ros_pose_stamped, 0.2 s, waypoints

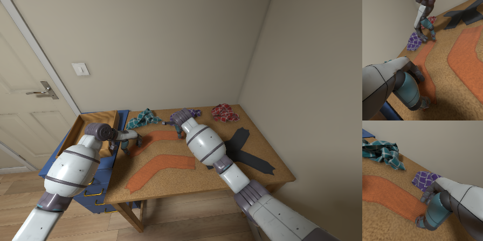R 798 -65 843, -1 0 -100, 99 -13 0, 48, tips 21 24 153, 30 92 154, 6 93 154. L 697 225 841, 0 1 -100, -73 69 1, 52, tips 21 -22 153, 30 -95 155, 6 -95 155. Base. Head -6 41. Camera 166 -8 1506, 75 -8 -66, -10 -99 0
right_pose: {position: {x: 0.7980, y: -0.0647, z: 0.8431}, orientation: {x: -0.753, y: -0.658, z: 0.002, w: 0.001}}
right_gripper: {position: 0.0480}
right_thumb: {thumb_x: 0.0213, thumb_y: 0.0240, thumb_z: 0.1531}
right_index: {index_x: 0.0297, index_y: 0.0921, index_z: 0.1543}
right_middle: {middle_x: 0.0056, middle_y: 0.0927, middle_z: 0.1542}
left_pose: {position: {x: 0.6965, y: 0.2254, z: 0.8415}, orientation: {x: -0.397, y: 0.918, z: 0.007, w: 0.000}}
left_gripper: {position: 0.0523}
left_thumb: {thumb_x: 0.0214, thumb_y: -0.0220, thumb_z: 0.1532}
left_index: {index_x: 0.0295, index_y: -0.0945, index_z: 0.1549}
left_middle: {middle_x: 0.0060, middle_y: -0.0947, middle_z: 0.1548}
base: {forward: 0.0000, left: 0.0000, turn_left: 0.000}
head: {pan: -0.101, tilt: 0.720}

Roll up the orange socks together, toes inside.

right_pose: {position: {x: 0.8048, y: -0.0627, z: 0.8308}, orientation: {x: -0.753, y: -0.658, z: 0.001, w: 0.001}}
right_gripper: {position: 0.0422}
right_thumb: {thumb_x: 0.0213, thumb_y: 0.0271, thumb_z: 0.1531}
right_index: {index_x: 0.0298, index_y: 0.0912, index_z: 0.1543}
right_middle: {middle_x: 0.0056, middle_y: 0.0913, middle_z: 0.1547}
left_pose: {position: {x: 0.7009, y: 0.2269, z: 0.8290}, orientation: {x: -0.393, y: 0.920, z: 0.004, w: 0.004}}
left_thumb: {thumb_x: 0.0216, thumb_y: -0.0218, thumb_z: 0.1532}
left_index: {index_x: 0.0295, index_y: -0.0948, index_z: 0.1545}
left_middle: {middle_x: 0.0052, middle_y: -0.0944, middle_z: 0.1544}
base: {forward: 0.0000, left: 0.0002, turn_left: 0.000}
